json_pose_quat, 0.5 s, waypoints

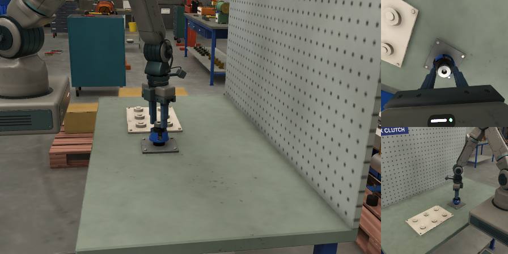R 453 -5 84, 1 -1 -100, 53 -85 1, 43. Base. Camera 316 -1242 498, 18 93 -33, 98 -18 2
{"arm": {"position": [0.453, -0.005, 0.084], "rotation": [0.004, 0.961, 0.278, 0.003], "gripper": 0.043}, "base": [0.000, 0.000, 0.000]}

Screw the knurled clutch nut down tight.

{"arm": {"position": [0.454, -0.005, 0.084], "rotation": [0.003, 0.943, 0.332, 0.003], "gripper": 0.003}}
